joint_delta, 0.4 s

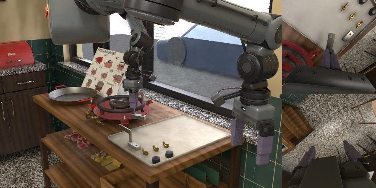R joints -32 90 16 108 -74 -5 108, 337 -519 1117, 0 0 -100, 0 -100 0, 94. L joints 76 40 -122 129 -63 -33 -48, 246 184 1008, 0 0 -100, -66 -75 0, 6. Torso joints 646. Base. Camera -124 -1126 1484, 28 91 -30, 95 -30 -1

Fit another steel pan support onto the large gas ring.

R500501499500501500501500 L486725479540569471705494 B500500500
